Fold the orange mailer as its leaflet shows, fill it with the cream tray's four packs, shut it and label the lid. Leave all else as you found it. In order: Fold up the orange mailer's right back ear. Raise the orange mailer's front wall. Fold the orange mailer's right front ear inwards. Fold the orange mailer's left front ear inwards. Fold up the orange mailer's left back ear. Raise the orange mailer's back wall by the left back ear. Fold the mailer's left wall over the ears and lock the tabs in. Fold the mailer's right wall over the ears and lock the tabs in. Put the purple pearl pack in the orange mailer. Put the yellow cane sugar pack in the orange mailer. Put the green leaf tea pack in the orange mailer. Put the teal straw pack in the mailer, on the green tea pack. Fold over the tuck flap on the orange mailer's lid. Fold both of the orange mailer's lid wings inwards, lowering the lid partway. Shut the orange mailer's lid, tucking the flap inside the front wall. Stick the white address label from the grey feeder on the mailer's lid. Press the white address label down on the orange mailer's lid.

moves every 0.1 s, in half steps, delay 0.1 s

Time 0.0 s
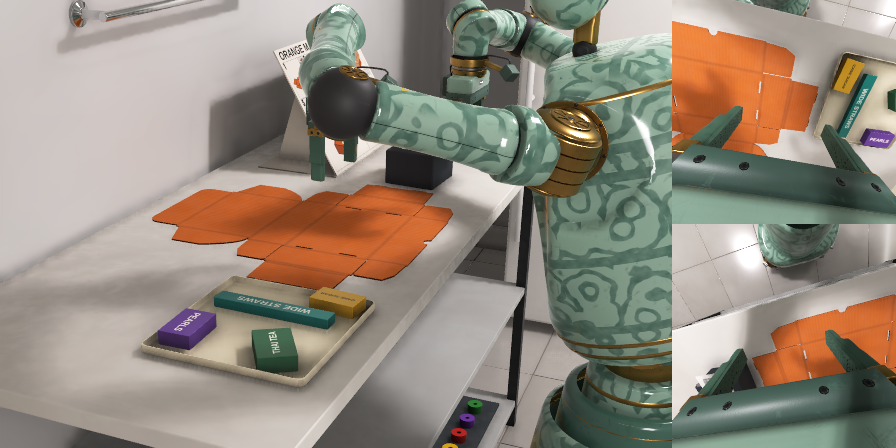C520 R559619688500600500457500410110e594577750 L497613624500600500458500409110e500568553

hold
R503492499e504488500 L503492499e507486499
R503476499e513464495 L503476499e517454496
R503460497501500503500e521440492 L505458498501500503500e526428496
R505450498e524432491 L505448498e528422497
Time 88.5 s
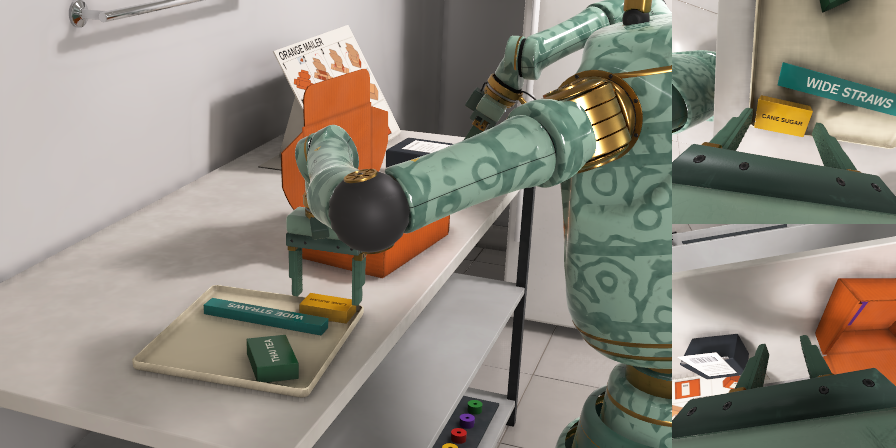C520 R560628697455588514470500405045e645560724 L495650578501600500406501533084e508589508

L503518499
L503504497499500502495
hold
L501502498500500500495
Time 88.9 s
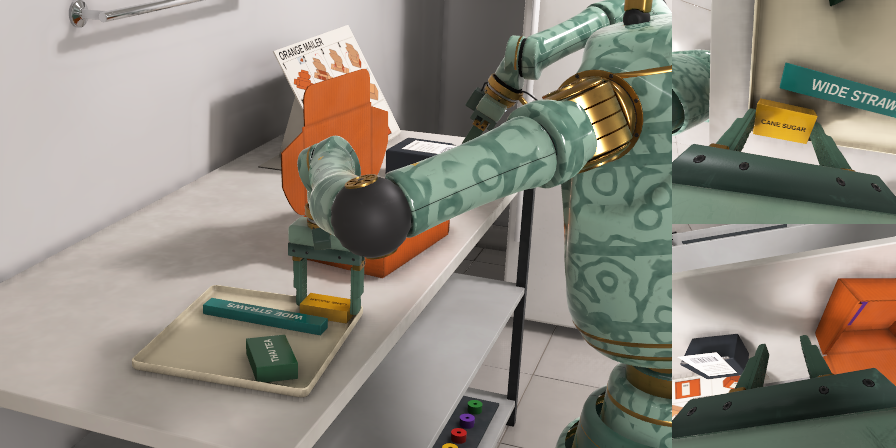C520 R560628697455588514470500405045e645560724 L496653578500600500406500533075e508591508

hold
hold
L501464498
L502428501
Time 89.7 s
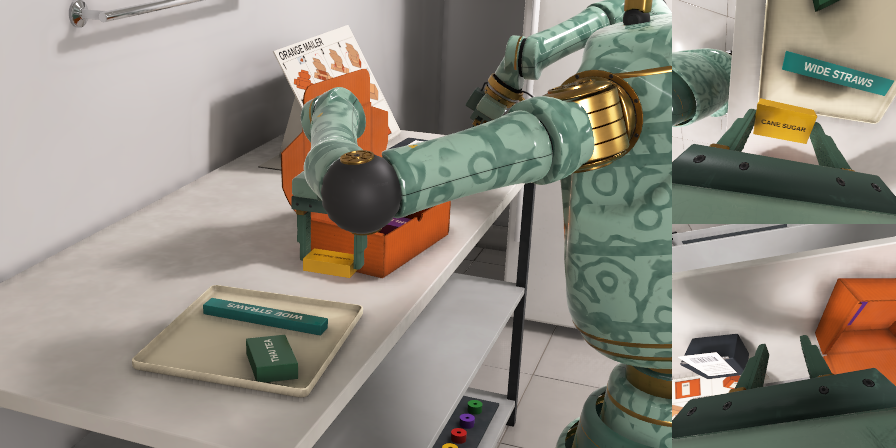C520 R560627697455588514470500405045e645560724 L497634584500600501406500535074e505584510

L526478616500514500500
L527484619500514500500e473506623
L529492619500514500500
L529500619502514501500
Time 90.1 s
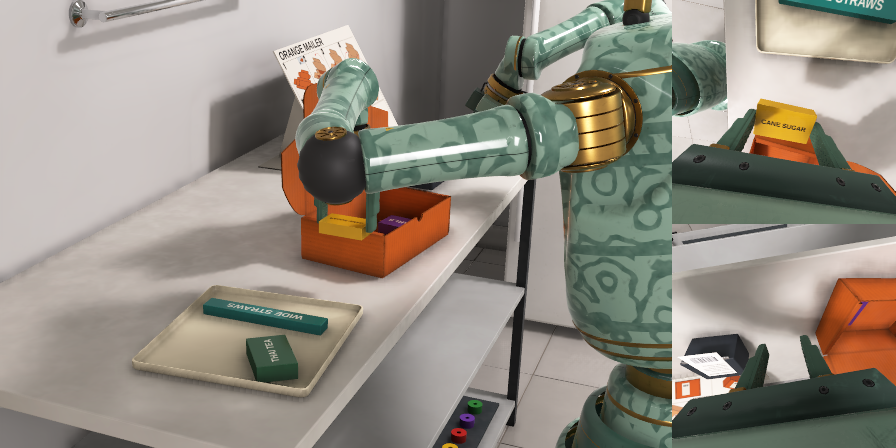C520 R560628697455588514470500405045e645560724 L503630609500600499410501545074e498584535

L527504619502514501500
L527506610502512501500
L518504569
hold
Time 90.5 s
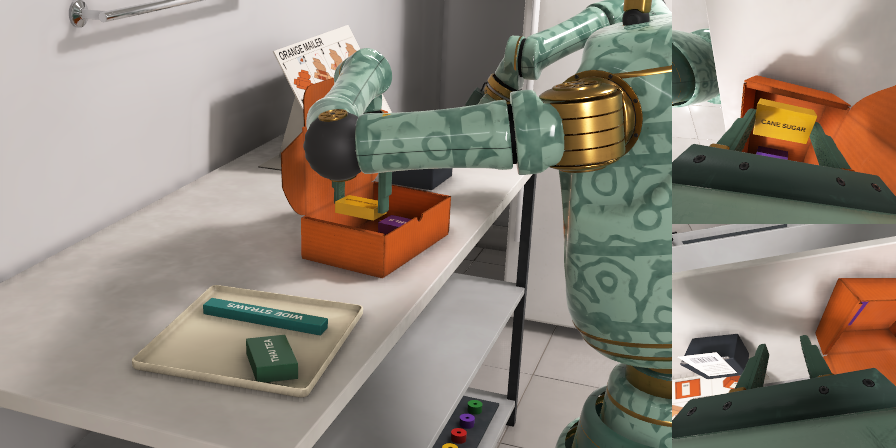C520 R560628697455588514470500405045e645560724 L509631633500600499415501553074e499584561

L498500499
hold
L500504500500502500500
L502534501
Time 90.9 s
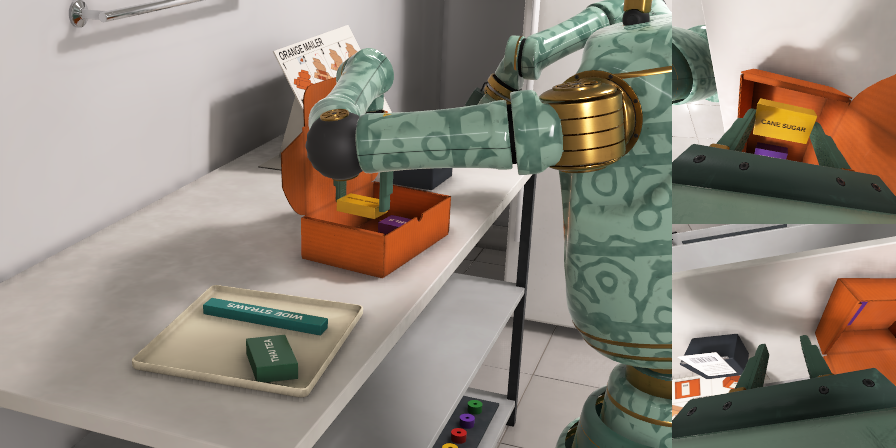C520 R560628697455588514470500405045e645560724 L509632634500600500415500553074e500585563

L500566500
L500582500e515566496
L500580500
L500560500502498501500
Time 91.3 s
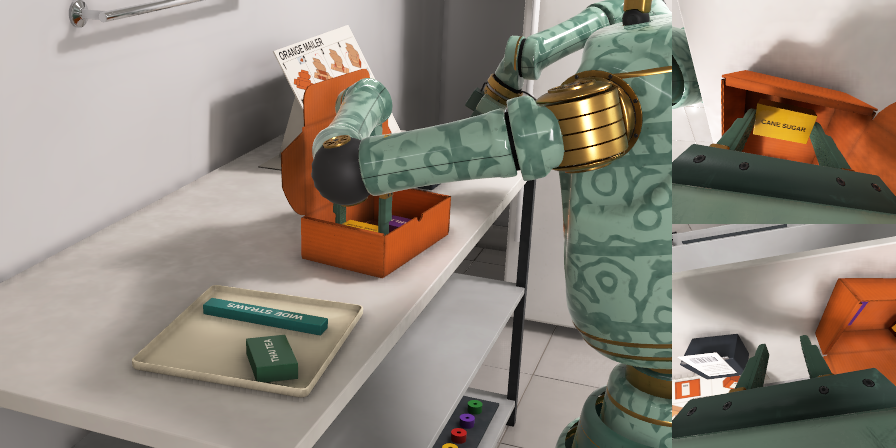C520 R560628697455588514470500405045e645560724 L509646634500600499416501553074e502594563

L501538498
L501518498
L501504498500500500510
L500500500500500500508
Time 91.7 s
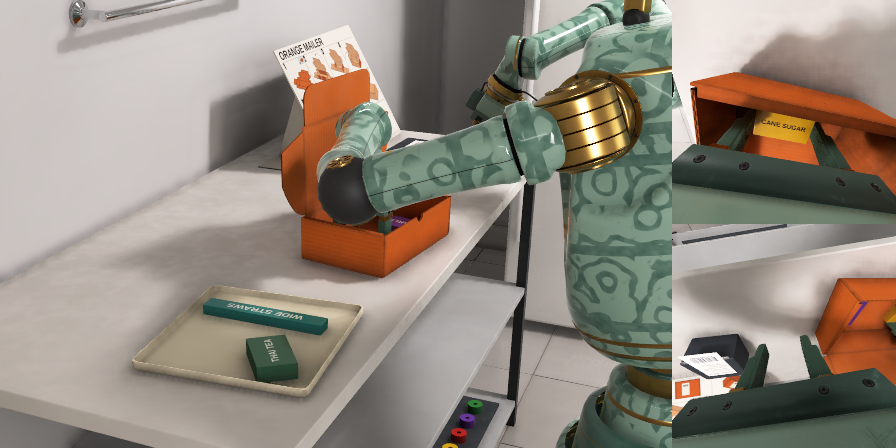C520 R560627697455588514470500405045e645560724 L509653634500600500415500553074e504601562

hold
hold
L503498499
hold
hold
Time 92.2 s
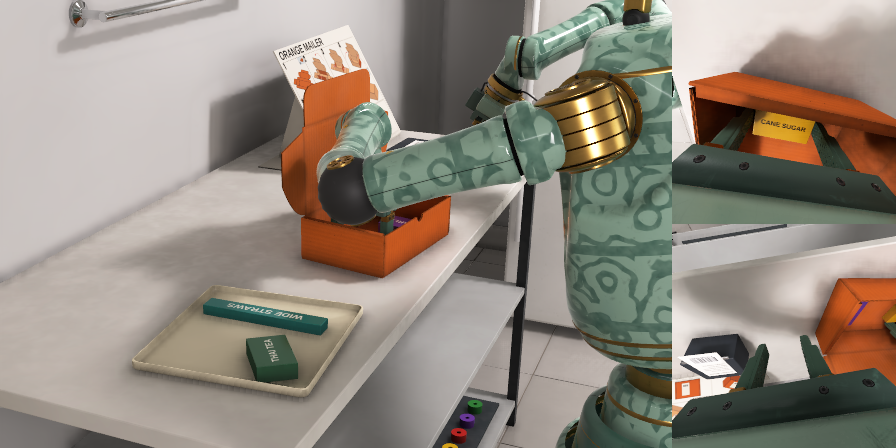C520 R560628697455588514470500405045e645560724 L509653634500600500415500553082e504601562

hold
L500456500
L499412497500502500500
L497396488500508500500
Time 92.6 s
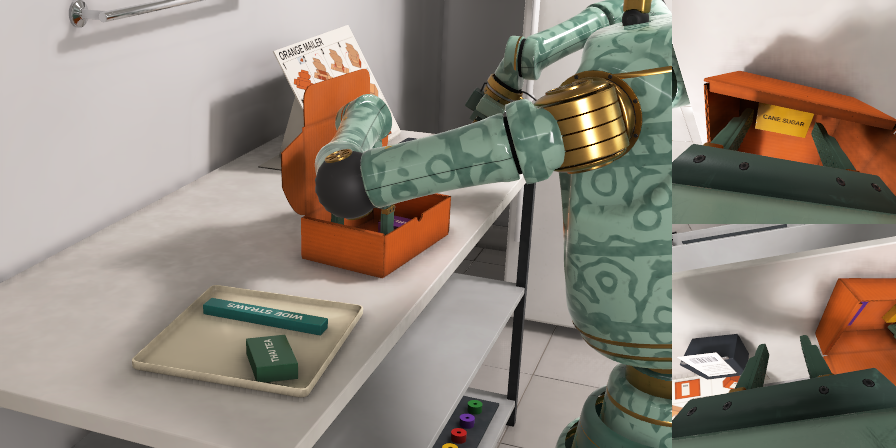C520 R559628697455588514470500405045e645560724 L509647634500600500415500553082e503599562

L494408473501518498497
L485442443502540494500
L477474416504560491500
L472492403502568490500e499522406
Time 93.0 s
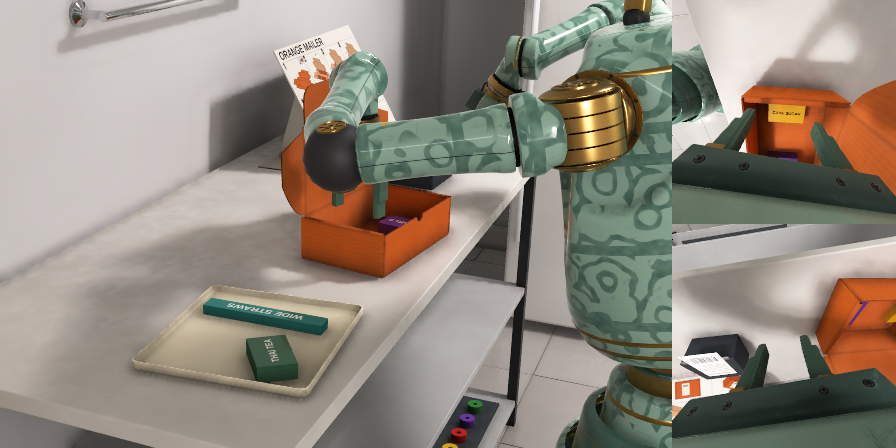C520 R560628697455588514470500405045e645560724 L506631626503600502429501570079e499587556

L471496400502568490497e507524409
L471496400502570490500
L472498399502570490500
L472500399502570490500
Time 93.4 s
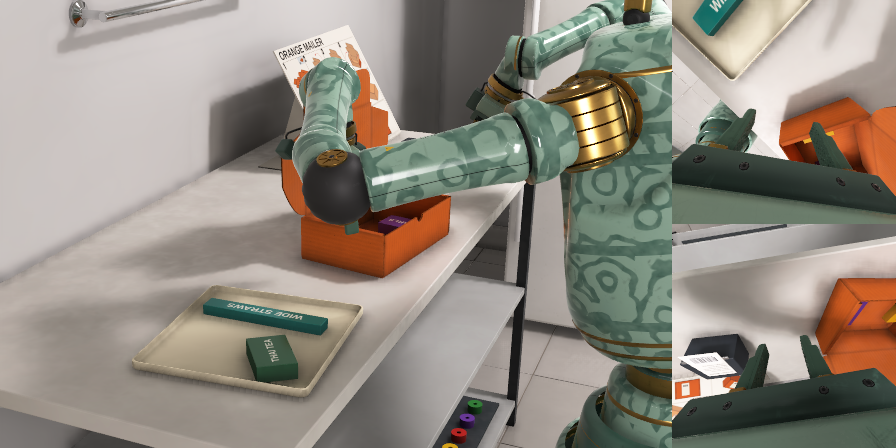C520 R560628697455588514470500405045e645560724 L500630604511599501473502596076e499591536

L470502398500570491500
L470504398498570490500
L470504398498570490497e518486438
L470506398495570491500e517472440
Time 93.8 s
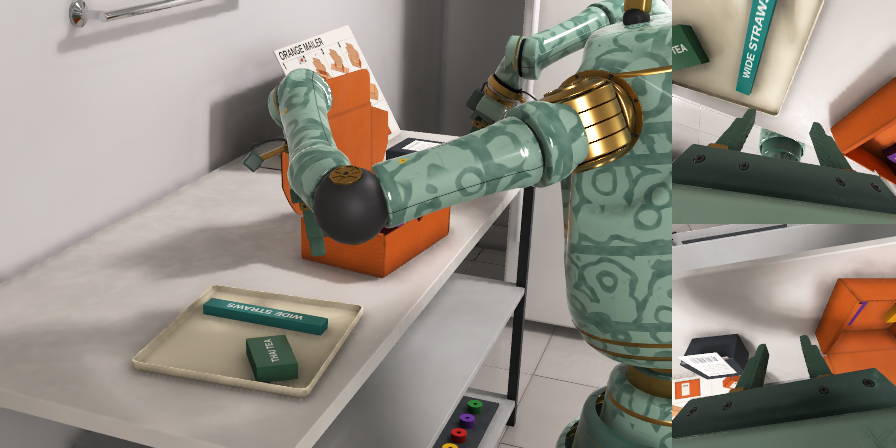C520 R560628697455588514470500405045e645560724 L493631583517598493525502597076e503592520

L468508397494568493500e519468445
L468508397492568492500e522474449
L468510397492568492500e522480455
L467510399492570492500e526492455
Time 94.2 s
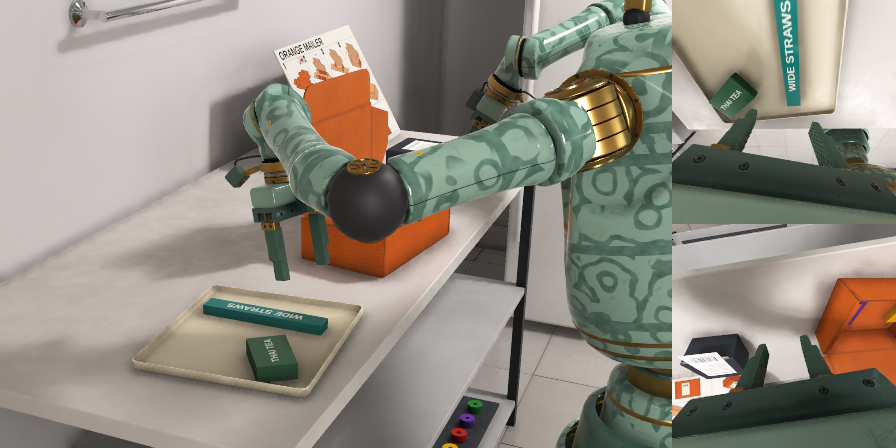C520 R560627697455588514470500405045e645560724 L486632560517597480569502572073e507586508

L467512401492568492500
L470530409492562494500
L474544424493552495500
L485532454496532498500
